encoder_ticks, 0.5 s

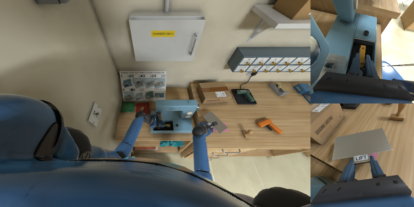R joints -5 -8 93 -44 -56 -116, 506 -302 922, 56 -52 -65, -68 -73 0, 44. L joints -2 -3 83 49 -70 94, 448 44 889, 19 -71 -67, -96 -26 0, 17. Torso joints 832. Base. Head 15 57. Camera 98 17 1744, 52 14 -84, 25 -97 0
1985,1962,3101,1552,1414,731,44,2024,2016,2990,2601,1246,3120,17,832,0,0,2048,2215,2701

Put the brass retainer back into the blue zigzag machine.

1985,1961,3102,1549,1415,733,34,2024,2020,2967,2606,1258,3106,0,832,0,0,2048,2214,2701
